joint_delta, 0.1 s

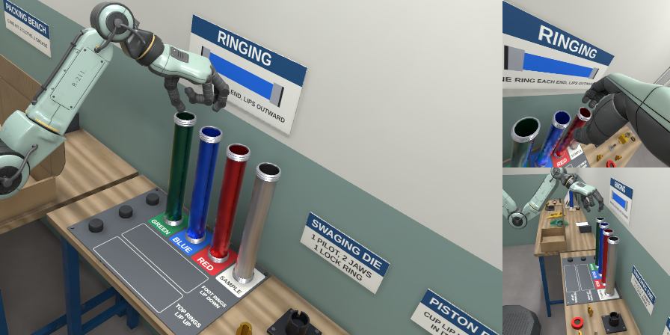R joints -8 26 114 -26 -91 35, 719 14 453, 34 1 -94, 77 -57 28, 61, tips 20 16 149, 31 96 150, 8 96 150, -13 49 80. Torso joints 790. Camera 150 -728 918, 61 57 -55, 76 -63 18

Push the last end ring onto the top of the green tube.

R500502500492492503499t500500500i500501500m500501500r500500500
